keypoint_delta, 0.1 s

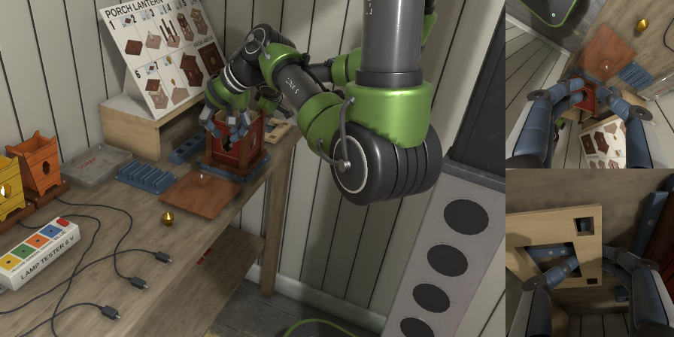R 55 641 1191, -23 97 11, -44 0 -90, 30, tips 0 -23 145, 12 24 146, -12 24 147. L -32 452 828, -3 94 34, -100 0 -7, 17, tips 0 18 145, 12 -17 146, -12 -17 146. Base. Camera 668, 3 55 84, 100 -6 0

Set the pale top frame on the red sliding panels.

R500498500493500485507500515t500521491i500483494m500483494 L500500500495500500504500501t500500500i500500500m500500500 B500500500
